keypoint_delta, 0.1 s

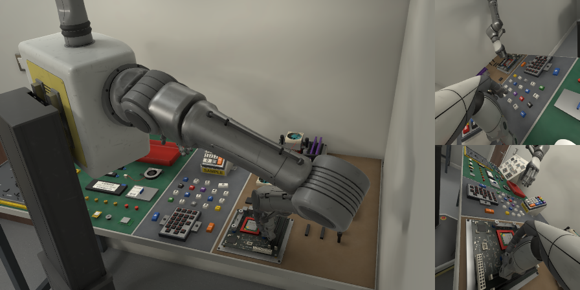R 80 845 906, -1 100 1, -46 -1 89, 0, tips 18 41 122, 19 63 123, 7 49 68, -11 47 60. L -215 747 1274, 1 100 0, -76 1 65, 104, tips 9 10 133, 25 -112 135, 7 -113 135, -11 -113 131. Base. Camera 880, -4 51 86, 100 7 0

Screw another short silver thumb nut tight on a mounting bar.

R499500499493500501507499505t504531482i507470478m500499501r500499500 L501500499499499501499500501 B500500500
